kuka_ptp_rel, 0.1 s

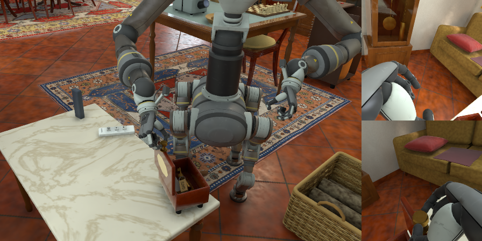R joints 41 45 -39 90 35 -26 74, 672 -218 239, 24 65 -72, 92 -39 -6, 11, tips 14 23 90, 14 55 91, 5 37 56, -8 35 50, -18 34 45. L joints 39 56 -56 124 -8 -43 136, 559 116 315, 33 -75 -58, -87 -48 13, 23, tips 14 -15 91, 14 -64 91, 5 -37 62, -8 -34 56, -18 -32 50. Torso joints 166. Camera 1453 -148 819, -85 -3 -53, -6 100 5

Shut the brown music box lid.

R: PTP_REL {A1 -1.95, A2 -1.92, A3 1.91, A4 1.86, A5 -5.70, A6 -1.71, A7 0.81}
R: GRIP(7.3)
L: GRIP(23.0)
